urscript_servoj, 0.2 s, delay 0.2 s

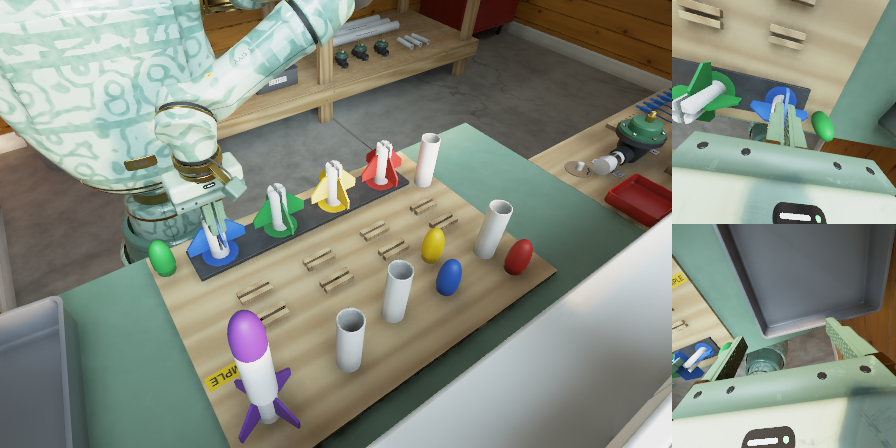R joints 115 51 -101 106 -114 108 -161, 478 -254 249, 0 0 -100, 0 -100 0, 110. L joints 114 24 -122 118 111 -71 118, 389 94 122, -1 0 -100, 16 -99 0, 3. Torso joints 306. Base. Camera 910 68 620, -63 30 -71, 43 90 1
servoj([2.0000, 0.8970, -1.7707, 1.8478, -1.9956, 1.8779, -2.8110]) # right
rq_move(0) # right
servoj([1.9924, 0.4228, -2.1334, 2.0681, 1.9439, -1.2454, 2.0659]) # left
rq_move(247) # left
set_torso([0.306])
set_base([0.000, 0.000, 0.0000])

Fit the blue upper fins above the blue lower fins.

servoj([1.8958, 0.4008, -2.1700, 2.0282, 1.8210, -1.1988, 2.0844]) # left
rq_move(254) # left
set_base([0.000, 0.000, -0.0001])
